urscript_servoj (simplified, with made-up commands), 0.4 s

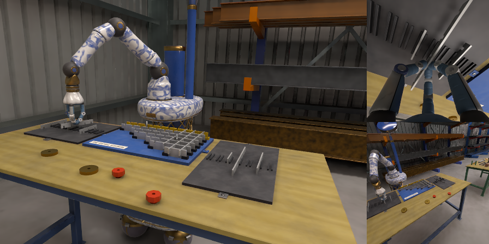R joints 32 43 7 95 -7 42 -112, 507 -229 904, 0 0 -100, 1 100 0, 0, tips 0 -10 146, 5 5 145, -6 5 144. Torso joints 589. Base. Camera 1424 710 1207, -90 -36 -23, -38 93 3
servoj([0.5629, 0.7551, 0.1220, 1.6501, -0.1165, 0.7407, -1.9483])
rq_move(255)
set_thumb([0.000, -0.010, 0.146])
set_index([0.005, 0.005, 0.145])
set_middle([-0.006, 0.005, 0.144])
set_torso([0.589])
set_base([0.000, 0.000, 0.0000])

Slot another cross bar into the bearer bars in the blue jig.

servoj([0.4966, 0.6199, 0.1348, 1.7283, -0.1124, 0.8050, -1.8675])
rq_move(249)
set_thumb([0.000, 0.006, 0.137])
set_index([-0.011, -0.006, 0.133])
set_middle([0.008, -0.004, 0.134])
